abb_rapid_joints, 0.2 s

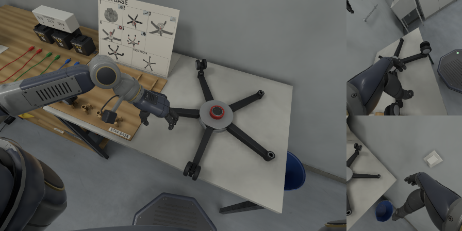R joints 75 86 -46 90 78 -98 8, 463 -427 383, 0 0 -100, 100 0 0, 96, tips 15 -12 123, 21 106 124, 4 106 125, -13 107 122, -28 104 102. L joints 60 78 -96 113 99 -58 -38, 365 102 148, 0 -1 -100, -7 100 -1, 66, tips 15 -6 124, 24 -87 126, 7 -87 125, -10 -41 66, -21 -39 59. Torso joints 574. Base. Head 9 58. Camera 101 10 641, 52 8 -85, 16 -99 0
T_ROB_R: MoveAbsJ [75.3,86.1,-45.6,90.4,77.9,-97.8,8.0], vmax, fine, tool0;
T_ROB_R: g_MoveTo 96.0;
T_ROB_R: Set_thumb [14.9,-12.0,123.1];
T_ROB_R: Set_index [21.1,105.7,124.2];
T_ROB_R: Set_middle [4.0,106.3,125.3];
T_ROB_R: Set_ring [-12.5,106.7,121.6];
T_ROB_R: Set_little [-28.1,104.4,102.2];
T_ROB_L: MoveAbsJ [59.5,78.4,-96.4,113.3,99.1,-57.8,-38.4], vmax, fine, tool0;
T_ROB_L: g_MoveTo 66.0;
T_ROB_L: Set_thumb [14.6,-6.2,124.4];
T_ROB_L: Set_index [24.3,-87.1,125.5];
T_ROB_L: Set_middle [6.9,-87.5,125.3];
T_ROB_L: Set_ring [-9.8,-40.6,65.5];
T_ROB_L: Set_little [-21.1,-38.8,59.3];
Set_torso [574.5];
Set_base [0.0,0.0,0.0];
Set_head [9.0,58.0];

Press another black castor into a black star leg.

T_ROB_R: MoveAbsJ [75.4,86.1,-45.6,90.5,77.9,-97.7,8.0], vmax, fine, tool0;
T_ROB_L: MoveAbsJ [65.7,78.8,-95.6,108.9,99.1,-57.6,-37.4], vmax, fine, tool0;
T_ROB_L: g_MoveTo 66.5;
T_ROB_L: Set_thumb [14.7,-6.4,124.4];
T_ROB_L: Set_index [24.2,-87.3,125.5];
T_ROB_L: Set_middle [6.9,-87.6,125.3];
T_ROB_L: Set_ring [-9.9,-40.8,65.6];
T_ROB_L: Set_little [-20.8,-38.8,59.3];
Set_torso [575.3];
